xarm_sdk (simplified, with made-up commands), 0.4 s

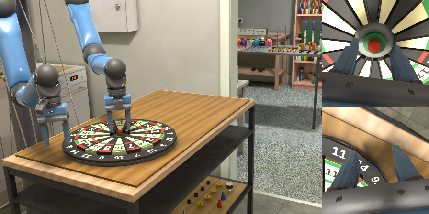R 487 -393 92, 8 -3 -100, -81 -58 -4, 58. L 560 -146 73, 0 -1 -100, 75 66 -1, 55. Base. Camera 1438 -1265 569, -50 81 -29, 86 51 -5
right.set_servo_cartesian([487.3, -392.6, 92.2, -177.5, -4.2, -54.7])
right.set_gripper_position(525)
left.set_servo_cartesian([560.4, -146.1, 72.9, -179.6, 0.5, 131.2])
left.set_gripper_position(500)
base.move(0.0, 0.0, 0.0)

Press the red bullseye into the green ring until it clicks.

right.set_servo_cartesian([484.6, -391.0, 147.5, -171.7, -13.4, -55.6])
right.set_gripper_position(850)
left.set_servo_cartesian([549.4, -87.8, 111.1, -181.6, 4.9, 131.1])
left.set_gripper_position(850)
base.move(0.0, -0.1, 0.0)
